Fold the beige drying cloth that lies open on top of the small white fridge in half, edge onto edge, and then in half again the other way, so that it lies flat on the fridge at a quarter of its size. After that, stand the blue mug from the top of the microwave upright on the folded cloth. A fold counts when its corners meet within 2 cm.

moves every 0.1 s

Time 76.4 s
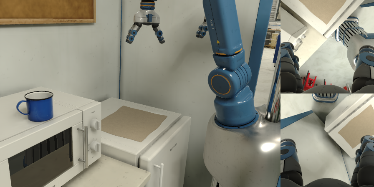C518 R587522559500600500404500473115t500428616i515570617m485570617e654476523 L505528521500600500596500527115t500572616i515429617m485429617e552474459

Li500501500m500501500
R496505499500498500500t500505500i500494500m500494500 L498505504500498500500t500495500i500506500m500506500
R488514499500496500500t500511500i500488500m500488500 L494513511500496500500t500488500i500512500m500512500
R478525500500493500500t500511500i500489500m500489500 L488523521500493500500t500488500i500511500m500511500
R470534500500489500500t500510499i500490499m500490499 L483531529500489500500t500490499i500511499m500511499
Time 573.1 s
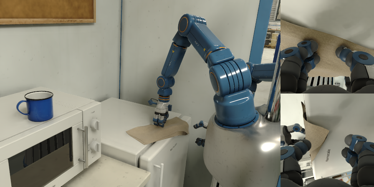C518 R585654559411527536526596490060t500458616i515541618m485540617e647570571 L534639560498600497549503587030t500527616i515474618m485475617e556514537

R499499499500500500500
hold
R500500500t500497500i500502500m500503500
R499500500t500491500i500508500m500508500
R498499500500500501500t500487500i500513500m500513500
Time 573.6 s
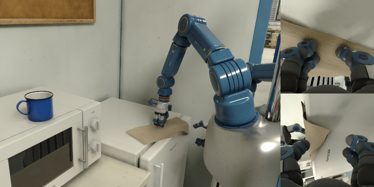C518 R584654558411527535525596490068t500454616i515544618m485544617e647570571 L534639560498600497549503587030t500527616i515474618m485475617e556514537

R495498500501500503500
R493497500502501503500
R492497501502502503500
R491497501502502504500
R490498502502501504500
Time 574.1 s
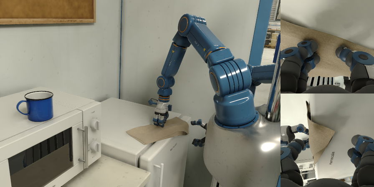C518 R580652559410520538519598492086t500445616i515553618m485553617e646573570 L534639560498600497549503587030t500527616i515474618m485475617e556514537

R489498503501501504500
R489498503501502503500
R488498504501503501500
R487498505500503500500e491500498
R487498505500503501500
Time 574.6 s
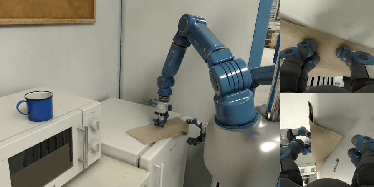C518 R573651561411516542515599493086t500445616i515553618m485553617e644575569 L534639560498600497549503587030t500527616i515474618m485475617e556514538

R488498506500503501500
R489499506
R492499505501502500500
R495499503 Lt500500499
hold
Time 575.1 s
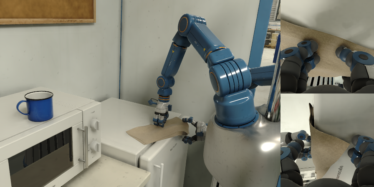C518 R568651563412516546514599493086t500445616i515554618m485553617e641576568 L534639560498600497549503587030t500527616i515474618m485475617e555514538

hold
hold
R499498500t500502500i500498500m500497500 Lt500501500
R497497499t500508500i500492500m500491500 Lt500501501
R497496499t500512500i500489500m500488500
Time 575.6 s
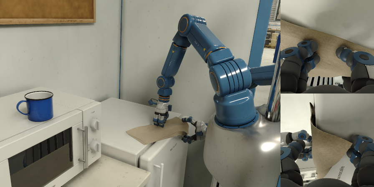C518 R568651563412516546514599493082t500447616i515552618m485551617e641575568 L534639560498600497549503587030t500527615i515474618m485475617e556514538

R498495499t500512500i500488500m500488500
R499495499t500512500i500488500m500488500
R499494499t500512500i500488500m500488500
R500495499t500512500i500488500m500488500
R500495499t500506500i500488500m500490500
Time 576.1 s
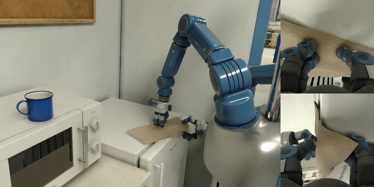C518 R568648563412516546514599493050t500464616i515539618m485534617e641573568 L534639560498600497549503587030t500527616i515474618m485475617e556514538

R500495500t500506500i500489500m500495500
R501496500t500504500i500494500m500496500
R502496499t500501500i500498499m500499500
R503496498t500505498i500496498m500496499 Lt500500501
R503496498t500501500i500497500m500499500
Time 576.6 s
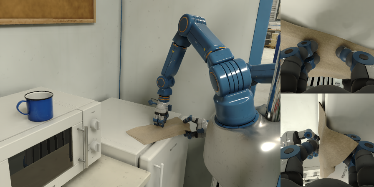C518 R569646562412516546514599493036t500471616i515530617m485528617e642572569 L534639560498600497549503587030t500527616i515474618m485475617e556514538

R503495498t500501500i500497500
R502495499e498495501
R501495499
R500495500 Lt500501500
R499495501
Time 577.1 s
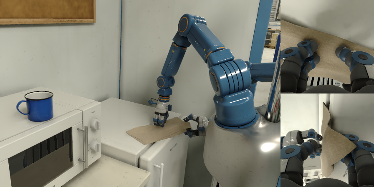C518 R569643562412516546514599493035t500471616i515528617m485528617e642569570 L534639560498600497549503587030t500527616i515474618m485475617e556514537

R499495500
R499495500
R499496500 Lt500501500
R499496501
R499497501
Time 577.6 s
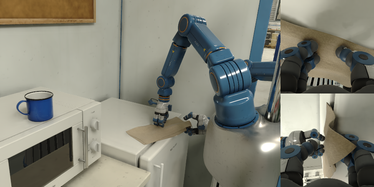C518 R569641562412515546514599493035t500471616i515528617m485528617e642567570 L534639560498600497549503587030t500527616i515474618m485475617e556514537

R499498500 Lt500501500
hold
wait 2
Rt500505500i500495500m500495500
R501501500
R501502499t500505500i500495500m500495500
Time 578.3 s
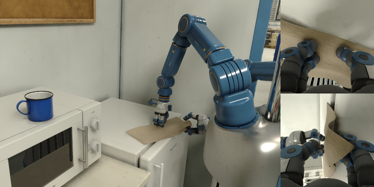C518 R569641562412516546514599493028t500474616i515524618m485525618e642567570 L534639560498600497549503587030t500527616i515474618m485475617e556514537

R500502499t500505500i500495500m500494500
R500502500t500505500i500495500m500495500
R501502500t500505500i500495500m500494500
R501502499t500505500i500494500m500494500
R501502499t500505500i500494500m500494500
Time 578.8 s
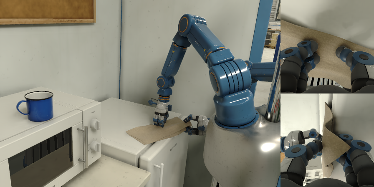C518 R569642562412515546514599493016t500480616i515519618m485519618e642568570 L534639560498600497549503587030t500527616i515474618m485475617e556514537

R501502499t500506500i500494500m500494500
R501502499t500506500i500493502m500492502
R501502499t500506500i500493502m500492502
R502502499t500506499i500492500m500492499
R501502499t500506499m500492497
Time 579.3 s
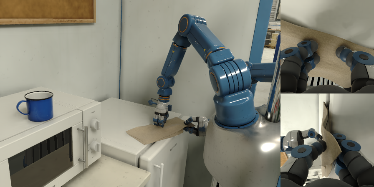C518 R570643562412515546514599493000t500488616i515511621m485510621e643570570 L534639560498600497549503587030t500527616i515474618m485475617e556514537

R501502499t500506499i500494497
Rt500502499i500495498m499500500
R500500500t500501499m500501500
hold
hold
Lt500500501
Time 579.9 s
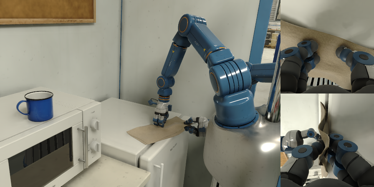C518 R570644562412515546514599493000t500487617i516508620m485508620e643570570 L534639560498600497549503587030t500527616i515474618m485475617e556514537

Rt500508495i500497498m500496498
Rt500514491i500491495m500491495
R499496501t500518488i500487493m500487493
R498492501 Lt500501500
R497489501
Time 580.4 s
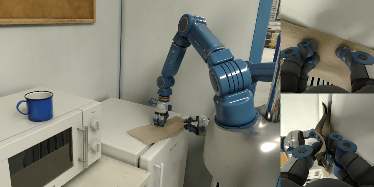C518 R569642562412516546514599493000t500488617i516506619m485507619e643569570 L534639560498600497549503587030t500527616i515474618m485475617e556514537

R497487502e499487502
R497485502e498485502
R496486501e499486502 Lt500500499
R497488502e500491501
R498491501e500492501
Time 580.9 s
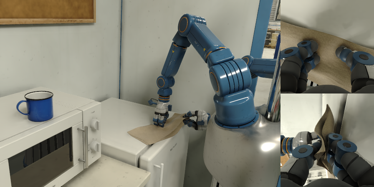C518 R568635563412516546514599493000t500489617i516506619m485508619e642562571 L534639560498600497549503587030t500527616i515474618m485475617e555514538

R499495500
Lt500500501
R500499500
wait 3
Lt500501500
hold
L499499499t500505500i500496500m500496500
L499497499t500512500i500490500m500490500
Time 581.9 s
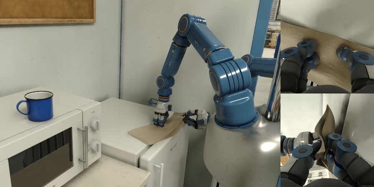C518 R567634563412516546514599493000t500489617i516506619m485508619e642561571 L534638560498600497549503587033t500529616i515473618m485473617e555514537

R499498500502500499500 L498493500500500501500t500519499i500485500m500485500
R498497500503499498500 L497488500499501502500t500514500i500488500
R497496500504499497500 L495482500499501502500t500506500
R497495501505499495500 L494477500499501502500
R496494501506499495500 L493472501499502503500e509482490
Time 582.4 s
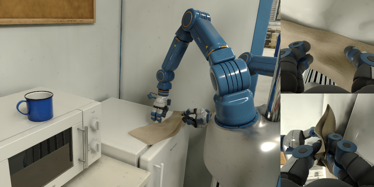C518 R566632564413517546520598501000t500489617i516506619m485508619e640558571 L531629560495600496551506586060t500543616i515460618m485460617e559508535

R495493500507499495500 L494469502498502503500e511481490
R494492500508498494500 L495468504498502504500e514482490
R494492501508498494500 L497467506498503504500e518483491
R494492501508499494500 L498465507498503505500e520484490
R493491500508499493500 L498461509498503506500e521485490
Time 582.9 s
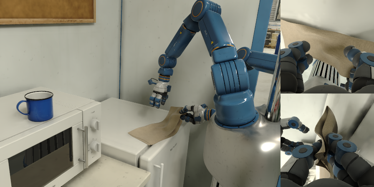C518 R563628564413519546528595514000t500489617i516506619m485507619e635551569 L529613563488599493554512583060t500542616i515460618m485459617e567498530

R493490500509498492500 L498460511497504506500
R493490500511498491500 L498462513497504506500
R493490500512498491500 L498468514497504506500
R492489499512498490500 L498478514497504506500
R491488499512498490500e483478490 L499487514497504506500
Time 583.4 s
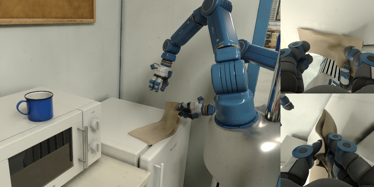C518 R558622564415524547544582537000t500489617i516506619m484507619e629542566 L527594571475596488558524578060t500542616i515460618m485459617e577494527

R491487499512497490500e483478488 L503494514498504506500
R491487499513497490500 L507497515498504506500
R491487499513498490500 L511498516498503505500
R491486499512498490500 L515498516498503505500
R490487499511498491500 L517499516498503505500
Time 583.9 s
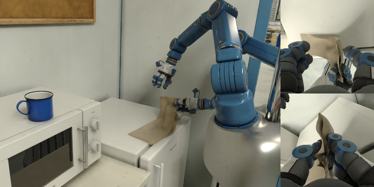C518 R554616563417527549554564556000t500489617i516506619m484507619e621530559 L532592579466593486560533573060t500542616i515460618m485459617e585499531

R491488499511498492500t500518488i499488493m501486492 L517499515498503505500
R493490499509499493500 L515500512498502504500
R495492499506499495500 L512500509499502502500
R496494499504499496500 L508499506500501501500
R498496499i499487492 L505499503500501501500
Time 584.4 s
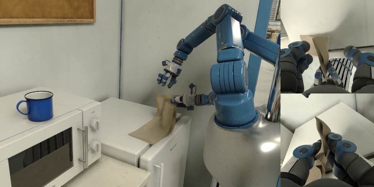C518 R550611563419529551558548566000t500489617i516506619m484507619e617524554 L539592585459590485561539569060t500542616i515460618m485459617e592504534

R499498500501500499500 L502500502
hold
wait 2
L500499499
hold
L500500499500499500500t500496500i500504500m500504500
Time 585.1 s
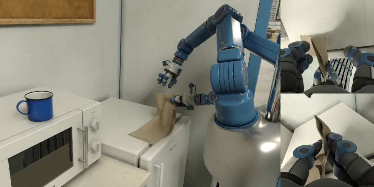C518 R550610563419529551559547566000t500489617i516506619m484507619e616523553 L539592586459590485561539569060t500542616i515460618m485459617e592504534

L498500496501498499500t500495500i500505500m500505500
L496500493504496498500t500495500i500505500
L493500488507493496500t500495500i500506500m500505500
L490500484508491494500t500495500i500506500m500505500
L490501484510489493500t500495500i500506500m500505500
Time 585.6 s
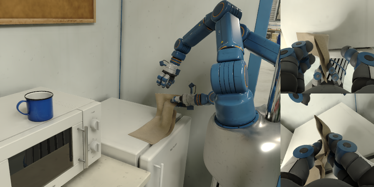C518 R550610563419529551558547566000t500489617i516506619m484507619e616523553 L536592581466593490555529578048t500536616i515466618m485465617e589499531

L490503485510488493500t500494500i500506500m500505500
L492504486509489494500t500494500i500506500m500505500
L494507489509491494500t500494500i500506500m500505500
L495515491507492495500t500494500i500506500m500505500
L495521492505494496500t500494500i500506500m500505500
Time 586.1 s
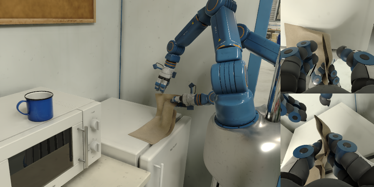C518 R550610563419529551558547566000t500489617i516506619m484507619e616523553 L532597574477597501541509591033t500528616i515474618m485472617e580494526

L497523495504495498500t500494500i500506500m500505500
L498522497503497498500t500494500i500506500m500505500
L499519498502499499500t500494500i500506500m500505500
L499515500t500494500i500507499m500505500
L499510501t500494500i500507499m500505500
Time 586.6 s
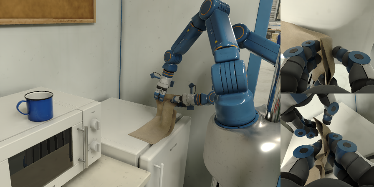C518 R550611563419529551559547566000t500489617i516506619m484507619e616523553 L531608572479598505537503593018t500520616i515482618m485478618e576498530

L500505501t500494500i500507502m500505500
Lt500494500i500507503m500505500
L500500499t500494500i500508501m500506500
Lt500494499i500508498m500506500
Lt500494499m500507502
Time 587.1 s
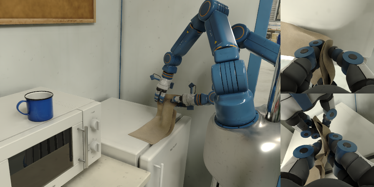C518 R550610563419529551559547566000t500489617i516506619m484507619e616523553 L531610573479598505537503593002t500512616i515490620m485485618e575499531

Lt500494499i500505498m500507501
Lt500494500m500508500
hold
Lt500499499
Lm500506498
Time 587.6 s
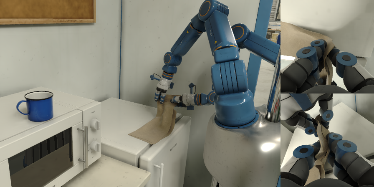C518 R550611563419529551559547566000t500489617i516506619m484507619e616523553 L531610573479598505537503593000t500509618i516491620m485489621e575498531

Li499500500
hold
hold
Lt500492495i500504498
Lt500486491i500509495m500508495
Lt500481487i500514492m500513492
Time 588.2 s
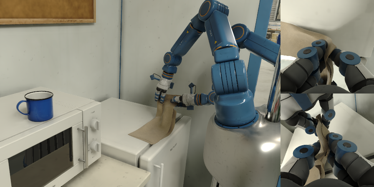C518 R550611563419529551559547566000t500489617i516506619m484507619e616523553 L531610573479598505537503593000t500510617i516493619m485491620e575498531

hold
Lm500514492
hold
R500499499 L500499500m500515492
R499496498501499500500 L499496499t500482488
R498491498502499499500 L498491498i496511494
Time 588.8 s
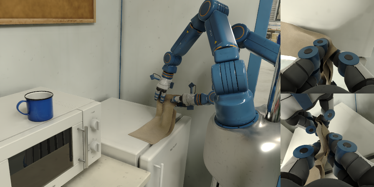C518 R549610563419529551558547567000t500489617i516506619m484507619e616523553 L531609573479598505537503593000t500508617i519495618m484492620e575498530

R496485497504498497500e498484491 L496485497500501500500t500482487
R494480496505497496500e498479487 L494480496500502500500t500482487i496511493m501515491
R491476495506497496500e500476486 L491476496500502500500t500481487i496512493
R489473494506497495500e501474484 L489474495500503500500
R488473495507496495500e501474482 L488474496500503500500i496513492
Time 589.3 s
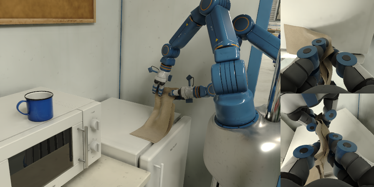C518 R546599561418530550558536573000t500490617i516506619m484507619e616511546 L527598571480598506540503592000t500506617i519494619m483491620e574491524

R487474495507496495500 L487475495500502500500m501517490
R485475495507496495500 L486476496500502500500
R485476496507496495500 L485477497500503500500
R484478496506497495500 L484479496499503500500
R483480496505497496500 L483480496499502500500
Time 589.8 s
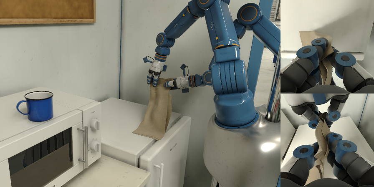C518 R537586558418531548554520581000t500490617i516506619m483507619e617500537 L519585568480598506545503589000t500506617i519493619m483490620e570486517

R481480496505497496500 L482480497500502500500
R480481496505497496500 L480481497
R479482496505497496500 L478483497500502500500
R479484497505497497500 L478485497
R480486498504498497500 L481487498500502500500
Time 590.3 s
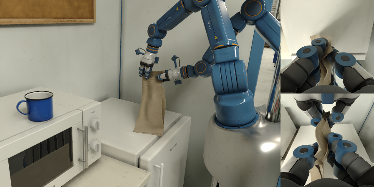C518 R528577556417532546551510585000t500490617i516506619m483507619e616496530 L509576566481598507548503588000t500506617i519493619m483490620e564484512

R484489498503498497500 L484490499
R489492497503499498500 L489493500
R494496499 L494496499
R497498499 L497498500
R500499500500499500500 L499499500
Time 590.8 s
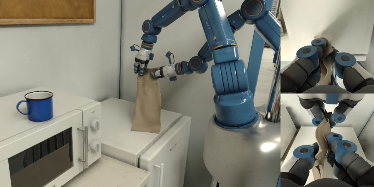C518 R521573555417532546550504587000t500490617i516506619m483507619e614495526 L502572566481598507549503587000t500506617i519493619m483490620e561484512

hold
hold
hold
L500500499
hold
hold
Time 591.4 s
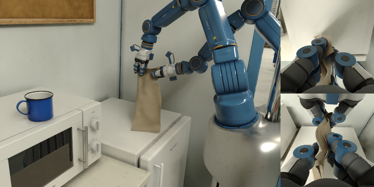C518 R521572555417533545549504587000t500490617i516506619m483507619e615495527 L502572566481598507549504587000t500506617i519493619m483490620e561484512

R499497497 L499497498
R498495495 L498495496
R497490492 L497491492
R496487490 L496487490
R495485488 L495485489
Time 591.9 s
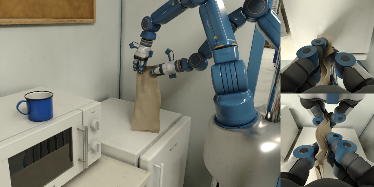C518 R519568551417533545549504587000t500490617i516506619m483507619e615493524 L501567562481598507549503587000t500506617i519493619m483490620e560482508

R495485488e500491485 L495485489
R495485489 L495486489
R495485489 L495486489
R495485489 L495485489
R495485489 L495486489
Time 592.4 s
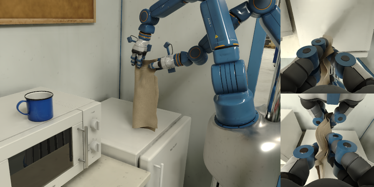C518 R517561546417533545549504587000t500490617i516506619m483507619e616488517 L499560557481598507549503587000t500506617i519493619m483490620e559479501

R497489492 L496489492
R498493494 L498493495
L499497498
hold
hold
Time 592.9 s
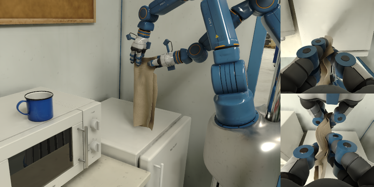C518 R516557543417533545549504587000t500490617i516506619m483507619e617487514 L497557554481598507549503587000t500506617i519493619m483490620e559477498

hold
hold
hold
hold
hold
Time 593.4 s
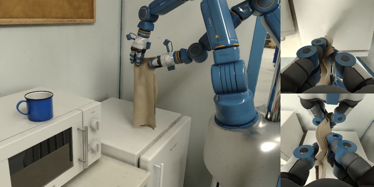C518 R516558543417533545549504587000t500490617i516506619m483507619e617487514 L497557554481598507549503587000t500506617i519493619m483490620e559477498

hold
hold
hold
hold
hold
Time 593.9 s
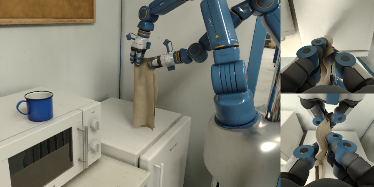C518 R516558543417533545549504587000t500490617i516506619m483507619e617487514 L497557554481598507549503587000t500506617i519493619m483490620e559477498

hold
hold
hold
hold
hold
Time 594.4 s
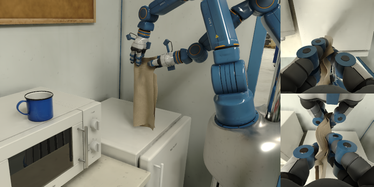C518 R516558543417533545549504587000t500490617i516506619m483507619e617487514 L497557554481598507549503587000t500506617i519493619m483490620e559477498

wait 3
Rt500514491i499491495m502490494
Rt500501496i499502498m502501498
Rt500489500i499513500m502512500
Rt500488499i498516498m502515498
Rt500485500i498517499m501517498
Rt500492500i499511499m500511499
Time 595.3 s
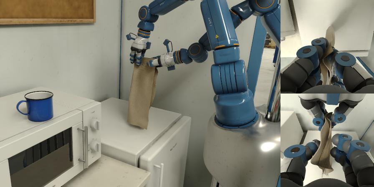C518 R516557543417532545549504587016t500479616i515517617m485517617e617487514 L497557554481598507549503587000t500506617i519493619m483490620e559477498

Rt500496500i500505500m500506500
Rm500502500
hold
hold
R500501500
